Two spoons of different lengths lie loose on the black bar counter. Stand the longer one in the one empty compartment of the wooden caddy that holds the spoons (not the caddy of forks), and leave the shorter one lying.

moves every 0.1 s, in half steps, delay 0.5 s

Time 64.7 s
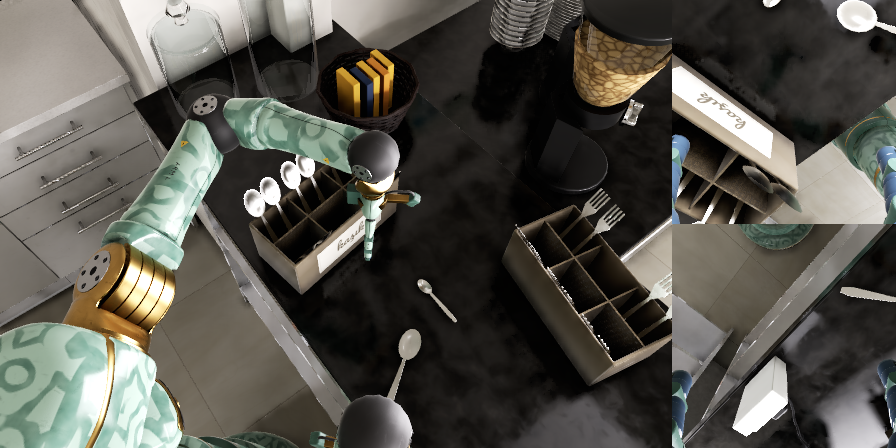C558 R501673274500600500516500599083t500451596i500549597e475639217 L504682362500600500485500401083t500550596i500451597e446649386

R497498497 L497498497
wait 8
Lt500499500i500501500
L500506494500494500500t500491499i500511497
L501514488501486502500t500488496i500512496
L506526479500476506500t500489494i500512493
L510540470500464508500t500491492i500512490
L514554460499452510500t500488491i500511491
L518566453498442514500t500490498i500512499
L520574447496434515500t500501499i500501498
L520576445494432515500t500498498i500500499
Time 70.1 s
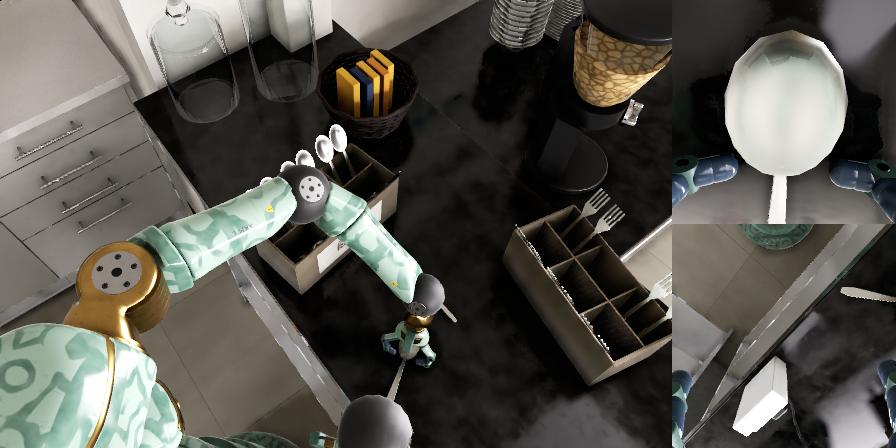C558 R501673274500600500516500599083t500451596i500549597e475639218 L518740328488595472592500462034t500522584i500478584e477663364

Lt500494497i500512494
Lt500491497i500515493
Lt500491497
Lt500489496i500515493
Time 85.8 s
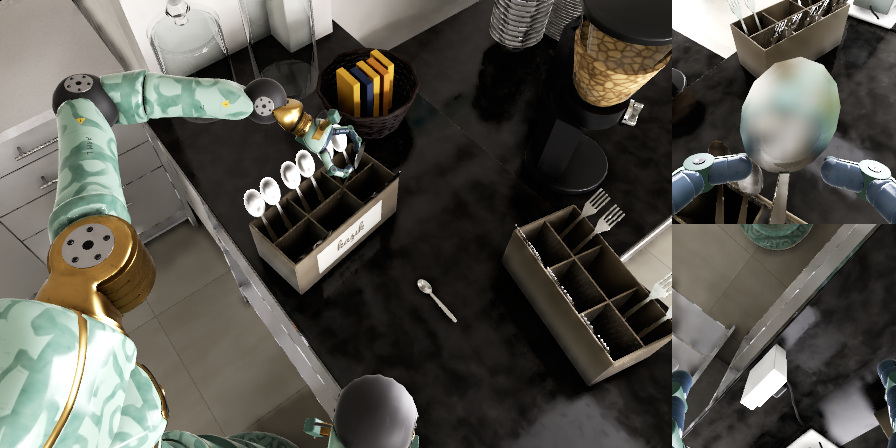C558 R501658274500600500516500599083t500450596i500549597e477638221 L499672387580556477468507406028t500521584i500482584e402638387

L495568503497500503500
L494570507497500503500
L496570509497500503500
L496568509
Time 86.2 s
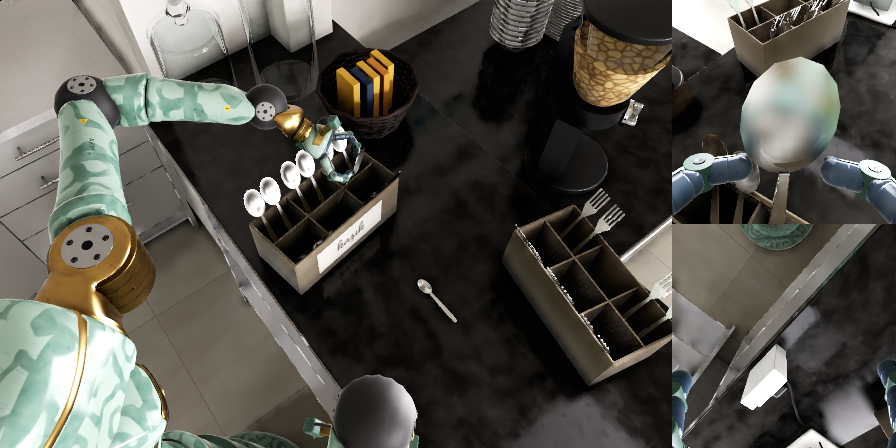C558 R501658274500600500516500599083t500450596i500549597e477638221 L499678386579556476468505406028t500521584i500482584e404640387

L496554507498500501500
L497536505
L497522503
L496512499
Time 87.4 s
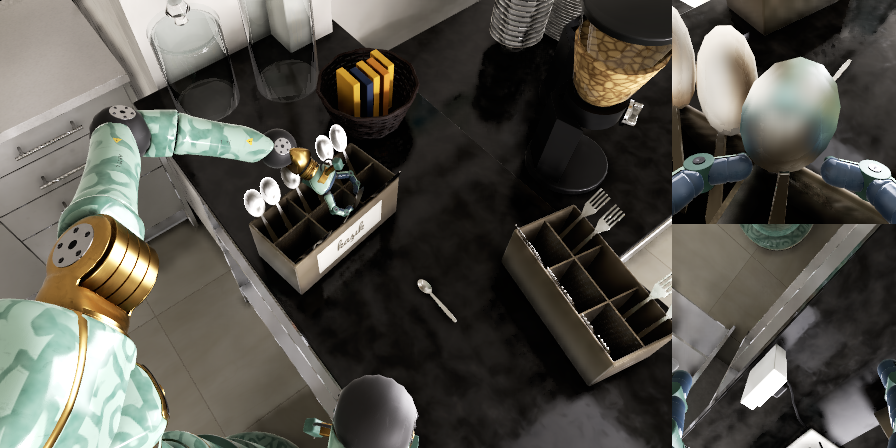C558 R501658274500600500516500599083t500450596i500549597e477638221 L498705390577558474468500405028t500521584i500482584e409653387

Lt500505500i500494500
Lt500505500i500493500
hold
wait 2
Lt500499500
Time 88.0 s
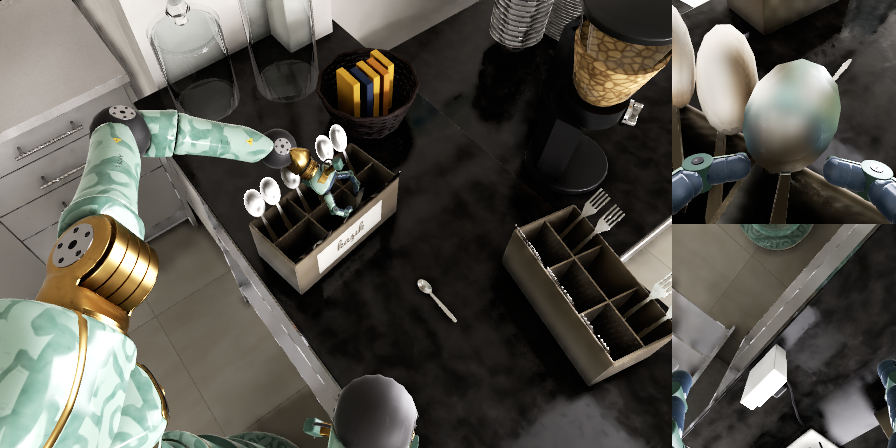C558 R501658274500600500516500599083t500450596i500549597e477638221 L498705390577558474468500405031t500523585i500480584e409653387

L497496497
L492488500
L484480504t500503500i500497502
L474468506t500504500
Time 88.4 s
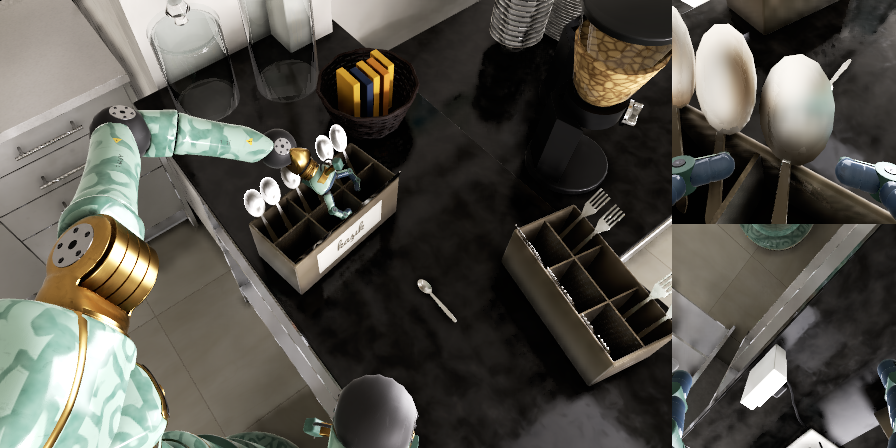C558 R501658274500600500516500599083t500450596i500549597e477638221 L498705390577558474468500405042t500527585i500474584e409653387

L467454508i500498501
L462440511i500499500
L458432512
L451430514
L444432516
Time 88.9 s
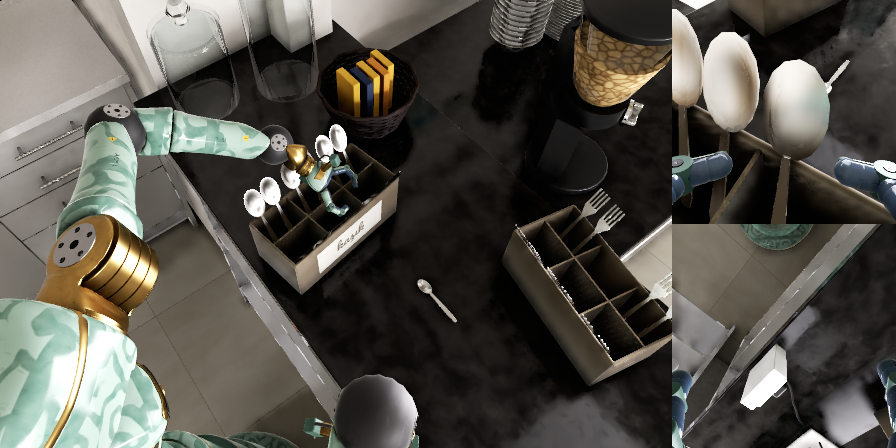C558 R501658274500600500516500599083t500450596i500549597e477638221 L495701391577558474468501405045t500528585i500472586e406651386

L437442519
L437454519
L451468514
L467480508
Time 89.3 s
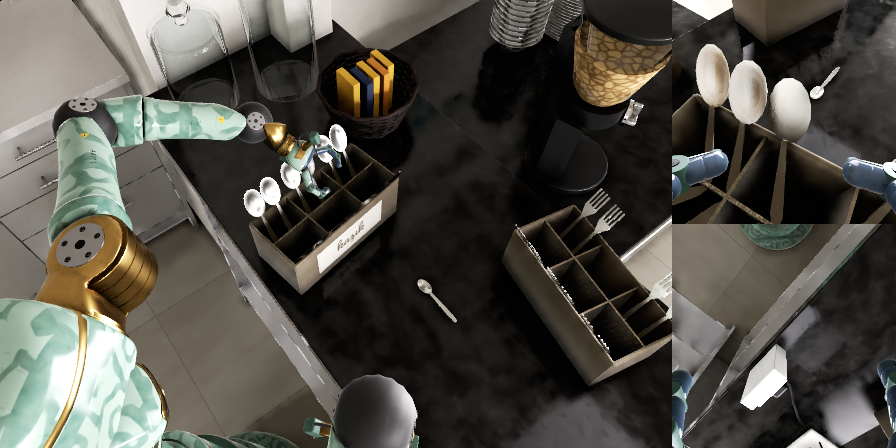C558 R501658274500600500516500599083t500450596i500549597e477638221 L487688394577558474468501405048t500530585i500472586e396645384

L483490504
hold
hold
hold
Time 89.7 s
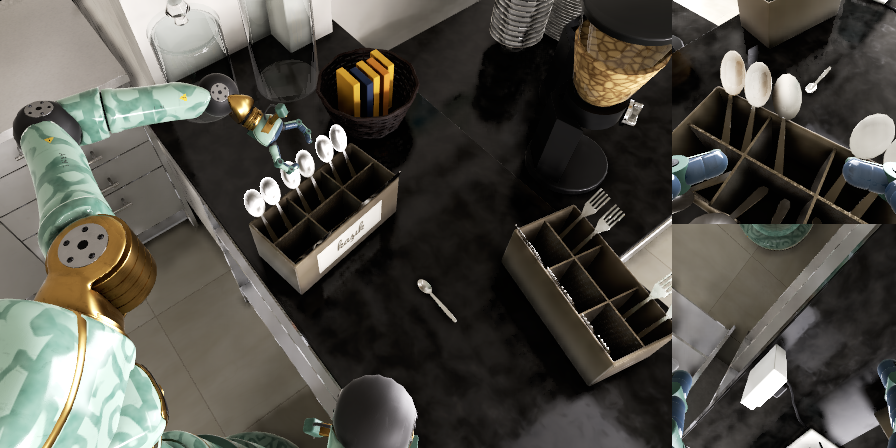C558 R501658274500600500516500599083t500450596i500549597e477638221 L475678397577558474468501405048t500530585i500471586e387643379

hold
hold
hold
hold
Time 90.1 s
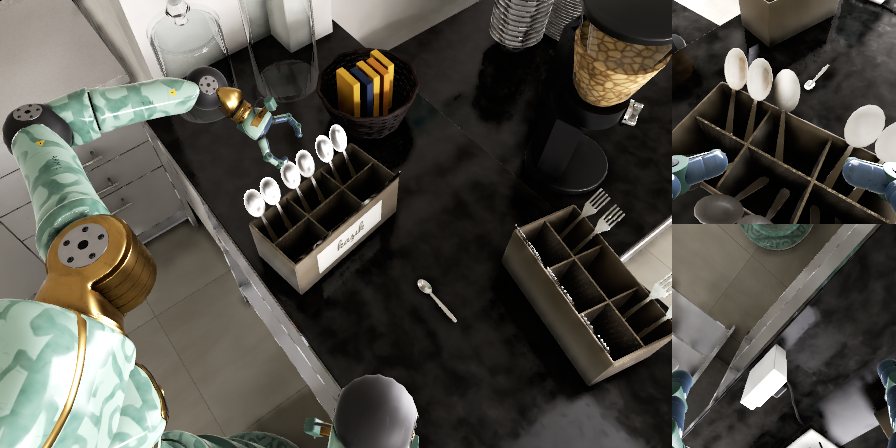C558 R501658274500600500516500599083t500450596i500549597e477638221 L473677398577558474467500405048t500530585i500471586e385642378

hold
hold
hold
hold
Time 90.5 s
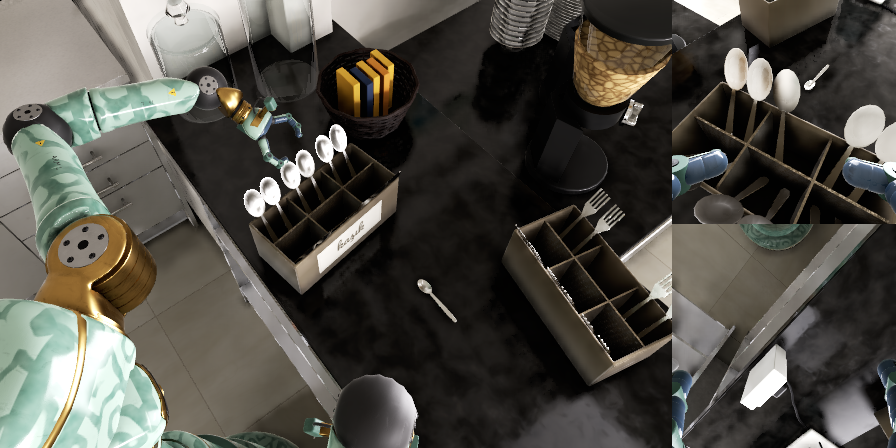C558 R501658274500600500516500599083t500450596i500549597e477638221 L473677398577558474468500405048t500530585i500471586e385642378

hold
hold
hold
hold
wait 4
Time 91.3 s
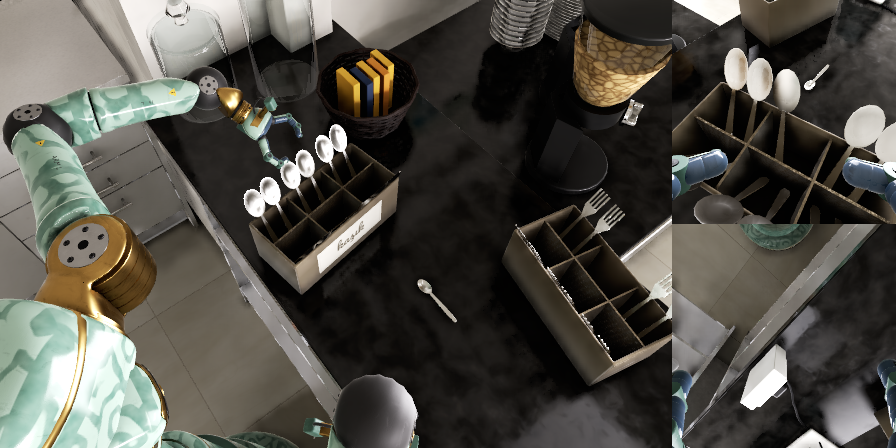C558 R501658274500600500516500599083t500450596i500549597e477638221 L473677398577558474468500405048t500530585i500471586e385642378

done
